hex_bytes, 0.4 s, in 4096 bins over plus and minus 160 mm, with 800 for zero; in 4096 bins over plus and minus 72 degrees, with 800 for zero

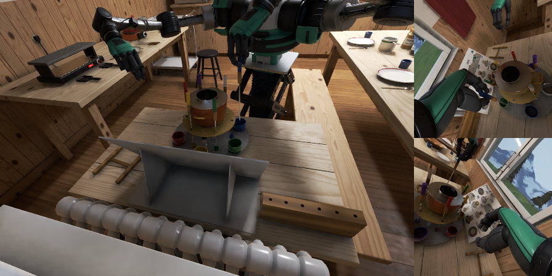R -269 267 653, 16 97 -19, 61 -25 -75, 22, tips 15 28 124, 23 65 126, 6 65 125, -10 41 66, -22 39 59. L 85 214 584, 1 100 0, 90 -1 43, 6, tips 15 -35 125, 24 -56 126, 6 -56 126, -10 -41 63, -21 -39 57. Base. Camera 1261, -5 67 74, 100 7 0

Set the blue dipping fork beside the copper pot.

800800800800800800C5F8008008008008008008008008008008008008008008008B67D57FA80080380BFFF800800800800800800800800800800800800800800800800800800
